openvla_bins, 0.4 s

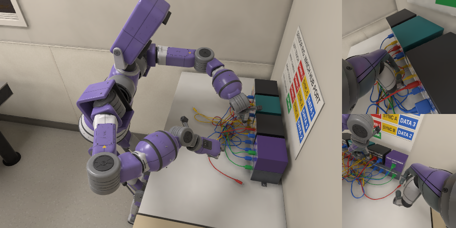R 162 155 1058, 12 45 89, 99 5 -15, 12, tips 17 28 107, 17 66 108, 7 43 74, -10 40 66. L 370 50 1284, 22 82 54, -20 57 -79, 0, tips 18 -35 106, 19 -56 108, 6 -46 62, -10 -44 55. Base. Camera 1041, -3 -72 -69

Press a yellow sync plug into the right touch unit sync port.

128 128 128 128 128 128 32 128 128 128 128 128 128 128 128 128 128 128 128 128 128 128 128 128 128 0 127 134 131 126 123 132 128 128 128 128 128 129 128 128 128
